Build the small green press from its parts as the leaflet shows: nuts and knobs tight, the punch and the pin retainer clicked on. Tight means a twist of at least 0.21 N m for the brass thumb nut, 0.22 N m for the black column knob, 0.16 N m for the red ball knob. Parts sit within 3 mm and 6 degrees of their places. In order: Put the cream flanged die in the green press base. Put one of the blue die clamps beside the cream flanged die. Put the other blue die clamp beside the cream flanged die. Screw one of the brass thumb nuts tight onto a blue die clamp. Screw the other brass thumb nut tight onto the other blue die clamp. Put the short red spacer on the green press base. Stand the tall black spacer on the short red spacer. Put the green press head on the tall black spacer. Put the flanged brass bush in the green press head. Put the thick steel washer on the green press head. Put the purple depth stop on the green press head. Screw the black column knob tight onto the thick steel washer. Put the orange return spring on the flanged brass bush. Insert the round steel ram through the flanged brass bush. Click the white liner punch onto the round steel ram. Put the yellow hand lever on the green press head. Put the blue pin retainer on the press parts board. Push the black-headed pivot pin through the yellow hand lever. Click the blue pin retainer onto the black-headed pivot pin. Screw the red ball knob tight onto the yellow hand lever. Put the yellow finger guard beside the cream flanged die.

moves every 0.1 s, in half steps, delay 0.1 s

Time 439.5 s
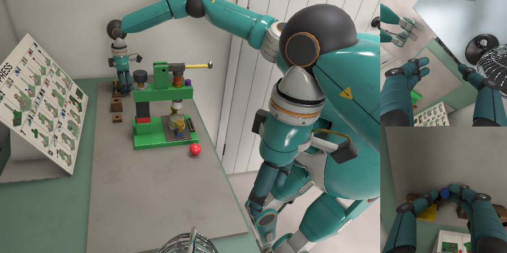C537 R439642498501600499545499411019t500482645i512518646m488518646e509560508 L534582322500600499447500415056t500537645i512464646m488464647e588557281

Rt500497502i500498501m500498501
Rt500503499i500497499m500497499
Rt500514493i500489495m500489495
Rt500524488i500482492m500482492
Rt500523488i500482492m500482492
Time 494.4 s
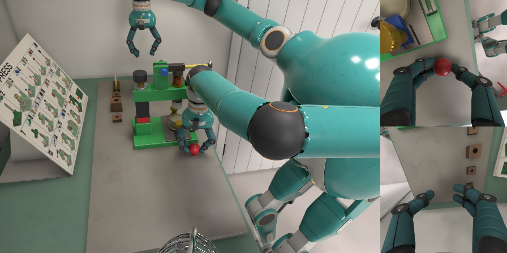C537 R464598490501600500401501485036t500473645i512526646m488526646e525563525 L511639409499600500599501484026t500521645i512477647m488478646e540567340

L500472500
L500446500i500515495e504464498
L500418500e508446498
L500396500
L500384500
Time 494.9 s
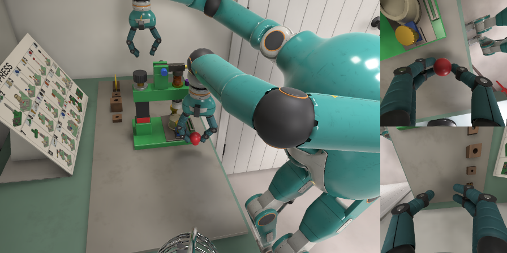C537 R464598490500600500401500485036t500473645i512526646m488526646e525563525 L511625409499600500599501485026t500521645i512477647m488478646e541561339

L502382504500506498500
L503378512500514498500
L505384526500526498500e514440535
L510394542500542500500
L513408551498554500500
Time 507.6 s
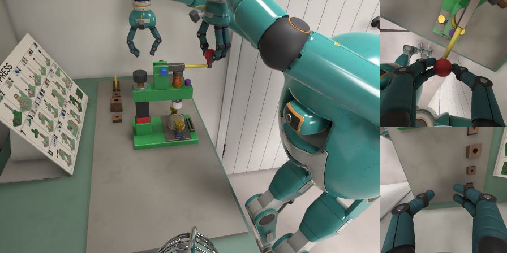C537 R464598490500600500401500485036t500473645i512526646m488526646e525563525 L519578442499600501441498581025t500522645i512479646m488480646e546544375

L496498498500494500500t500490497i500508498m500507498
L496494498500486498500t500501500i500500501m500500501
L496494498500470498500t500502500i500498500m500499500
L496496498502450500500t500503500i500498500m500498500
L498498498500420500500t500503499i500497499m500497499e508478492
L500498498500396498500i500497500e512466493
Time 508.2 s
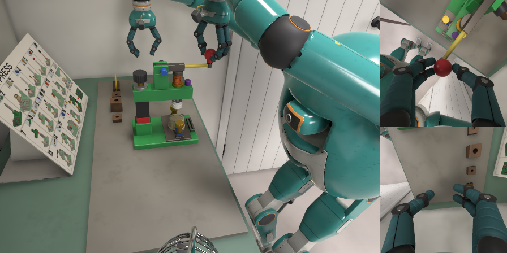C537 R464598490501600500401501485036t500473645i512526646m488526646e525563525 L519577442499600501425499566031t500525646i512477646m488476647e547544375

L502498500500386498500t500502500i500498500m500498499
L500498500500384498500
L500500500500384496500e508486500
L500500500500384496500t500501500m500500501
L502498500500384498500i500499500m500500501
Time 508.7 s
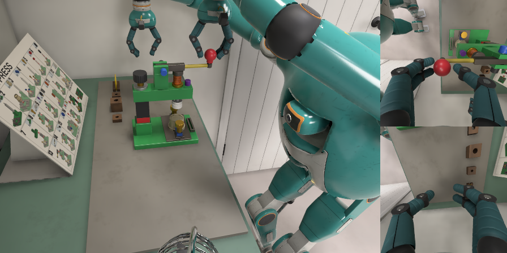C537 R464598490501600500401501485036t500473645i512526646m488526646e525563525 L519577441499600500404499471036t500528646i512474646m488474645e549538375

L502500500500384498500e506488500
L500500500500384498500
L500500500500384498500e508486502
L502500500500384498500m500499500
L502500500500384498500
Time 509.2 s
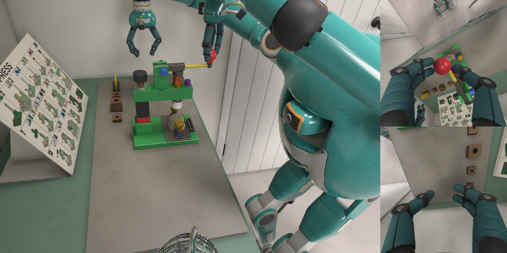C537 R464598490501600500401501485036t500473645i512526646m488526646e525563525 L519577441499600499480499402037t500528645i512473646m488473646e551534375

L500500500500386498500
L500500500500384498500
L500500500500384498500e510484501
L502500500500384498500
L500500502500384498500
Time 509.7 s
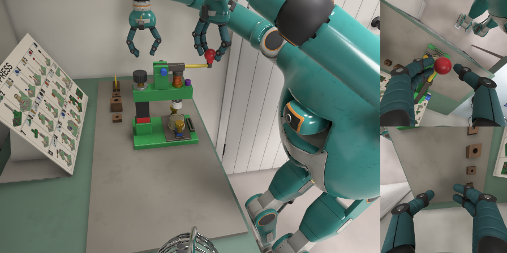C537 R464598490501600500401501485036t500473645i512526646m488526646e525563525 L519577441500600499576499435038t500528645i512473646m488473646e552532375

L500500502500384498500e510484503
L500500502500384498500
L500498500500384498500
L500500500500384498500
L500500500500384498500e502496498
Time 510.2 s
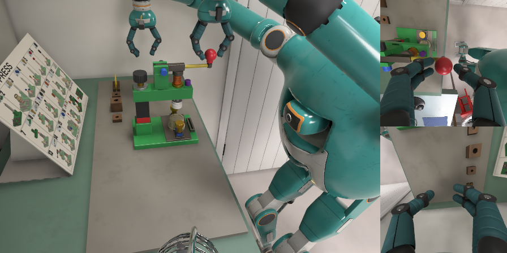C537 R464598490501600500401501485036t500473645i512526646m488526646e525563525 L519577441501600500594499535038t500528645i512473646m488473646e555528376

L500500500500384498500
L498500500500388498500e498502496
L498500500500402498500
L500502500500420498500
L500500500500452500500
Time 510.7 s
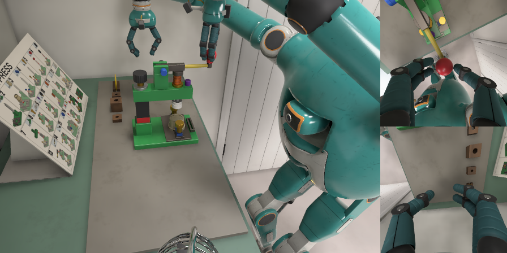C537 R464598490500600500401500485036t500473645i512526646m488526646e525563525 L519577442501600501519499598038t500528645i512473646m488473646e555527376

hold
hold
hold
L502500500498506498500t500495500i500504500m500505500
L504500500498510498500
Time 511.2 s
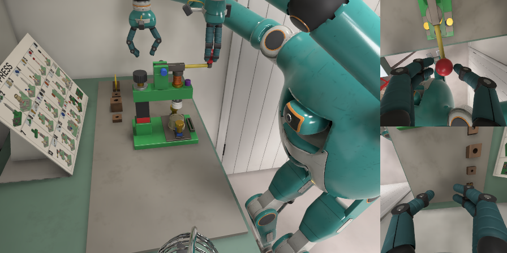C537 R464598490501600500401501485036t500473645i512526646m488526646e525563525 L519577442500600502498498600038t500528645i512473646m488473646e556526375

L504500500500512500500t500495500
L502500500500518500500t500495500i500504500m500505500
L500500500500532500500t500501500i500504500m500505500
L500500500500550500500t500499500i500499500m500501500
L500500498502576502500t500491497i500505498m500505498e492508496
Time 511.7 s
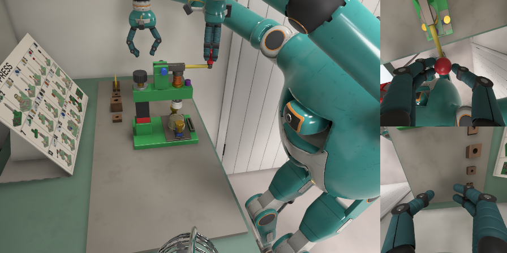C537 R464598490501600500401501485036t500473645i512526646m488526646e525563525 L519577442501600501515499599029t500524646i512477646m488478647e555527376

L500500500502600502500t500482494i500510497m500509497
L500500500500612502500t500483494i500511497m500510497
L500502500500616502500i500511497m500511497e490516501
L498502500502616502500
L500502498502614500500
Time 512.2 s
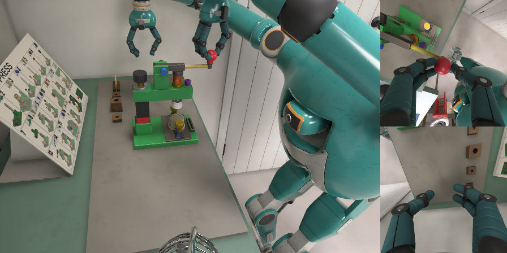C537 R464598490500600500401500485036t500473645i512526646m488526646e525563525 L520577441501600500586499551024t500521645i512479646m488480646e553531375

L500502498500614500500t500485494i500511496m500511496e492518500
L498502500500616502500t500486495i500511497m500511497
L498500500500616502500t500485495e496512500
L498500498502614502500t500485494
L500502500502614500500t500483493i500513496m500513496
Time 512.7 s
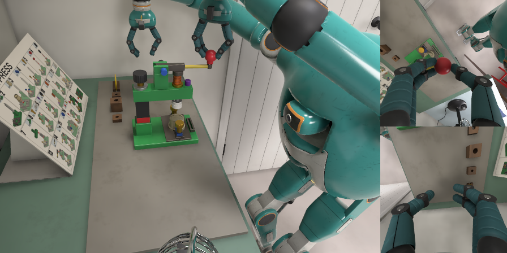C537 R464598490501600500401501485036t500473645i512526646m488526646e525563525 L520577441501600498586499450024t500521645i512479646m488480646e551535375

L500502500500616500500e496510502
L498502500500616502500
L498500500502614502500t500482493i500514495m500515495
L500500500502614502500t500481492i500515495
L500502500500616502500t500480492i500516495m500516494e496506500
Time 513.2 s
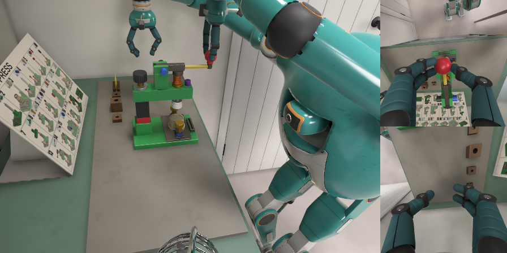C537 R464598490501600500401501485036t500473645i512526646m488526646e525563525 L519577441500600499499499400024t500520645i512479646m488480646e549539375

L500502502500616502500
L500500502500614502500
L500500500500614500500
L500502500500616500500e500504496
L500502502502616502500e502490496
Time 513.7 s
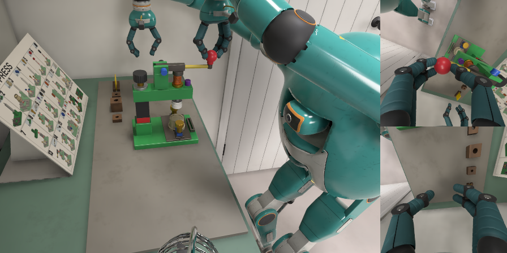C537 R464598490501600500401501485036t500473645i512526646m488526646e525563525 L519577441499600499412499452023t500520645i512479646m488480646e547542375

L500500502502616502500
L500502500500614502500
L500502500500612502500e496508500
L500502500500600500500
L498502500502580500500
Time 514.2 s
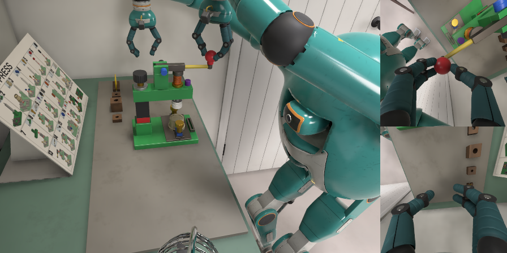C537 R464598490501600500401500485036t500473645i512526646m488526646e525563525 L519577441499600500415499553023t500520645i512479646m488480646e547542375

L498502500502546500500
hold
hold
L498502500500500500500
hold
hold
